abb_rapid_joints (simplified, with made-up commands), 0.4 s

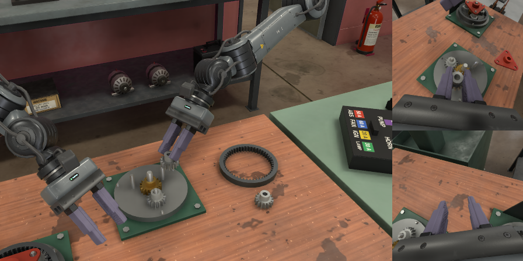R joints 6 54 -38 98 -18 -13 -132, 497 -267 129, 62 41 -67, 55 -84 0, 42. L joints 16 28 -74 103 -7 -31 -150, 333 -92 119, 36 -68 -64, -88 -47 0, 22. Torso joints 617. Base. Camera 944 -291 658, -74 32 -60, 40 92 0
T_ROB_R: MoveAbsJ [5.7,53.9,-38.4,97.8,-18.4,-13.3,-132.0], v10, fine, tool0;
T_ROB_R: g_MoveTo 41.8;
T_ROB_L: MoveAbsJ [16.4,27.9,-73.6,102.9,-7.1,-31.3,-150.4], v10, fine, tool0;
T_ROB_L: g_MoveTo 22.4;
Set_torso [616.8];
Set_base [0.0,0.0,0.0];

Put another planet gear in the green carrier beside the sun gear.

T_ROB_R: MoveAbsJ [5.7,53.9,-38.4,97.7,-18.3,-13.2,-132.1], v10, fine, tool0;
T_ROB_L: MoveAbsJ [15.8,26.1,-75.6,101.0,-6.0,-30.5,-152.6], v80, fine, tool0;
T_ROB_L: g_MoveTo 17.7;
Set_base [0.0,0.1,0.0];
